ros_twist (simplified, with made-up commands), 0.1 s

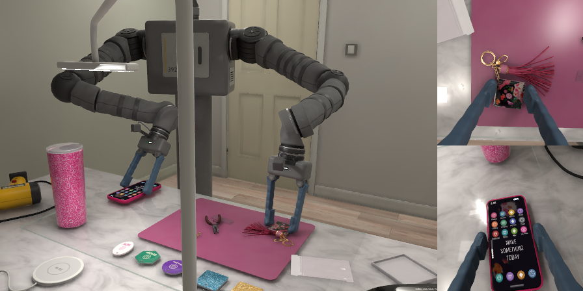R 453 -60 30, 57 -23 -79, -37 -93 0, 80. L 606 391 25, 18 -9 -98, -43 -90 0, 49. Camera 1478 417 446, -95 -20 -25, -21 98 0

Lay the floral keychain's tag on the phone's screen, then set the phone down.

right_twist: {linear: {x: 0.016, y: 0.022, z: 0.115}, angular: {x: 0.01, y: 0.01, z: 0.38}}
right_gripper: {position: 0.070}
left_twist: {linear: {x: 0.008, y: -0.042, z: 0.172}, angular: {x: -0.01, y: 0.01, z: -0.09}}
left_gripper: {position: 0.045}
